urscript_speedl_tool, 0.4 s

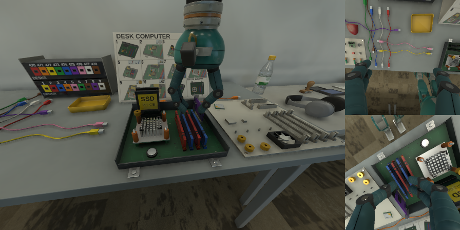R 48 131 241, 1 100 1, -95 0 32, 24, tips 0 -21 146, 12 20 146, -12 20 147. L -425 -78 258, -1 100 0, 99 1 14, 126, tips 0 75 145, 12 -74 147, -12 -74 147. Base. Head -8 33. Camera 235, 0 54 84, 100 0 0

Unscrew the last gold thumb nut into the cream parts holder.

speedl(in_tool([0.025, 0.223, 0.000, 0.01, 0.00, 0.57]), a=5) # right
rq_move(205) # right
set_thumb([0.000, 0.000, 0.000]) # right
set_index([0.000, 0.000, 0.000]) # right
set_middle([0.000, 0.000, 0.000]) # right
speedl(in_tool([0.000, 0.000, 0.000, 0.00, 0.00, 0.00]), a=5) # left
rq_move(0) # left
set_thumb([0.000, 0.000, 0.000]) # left
set_index([0.000, 0.000, 0.000]) # left
set_middle([0.000, 0.000, 0.000]) # left
set_base([0.000, 0.000, 0.000])
set_head([0.00, 0.00])
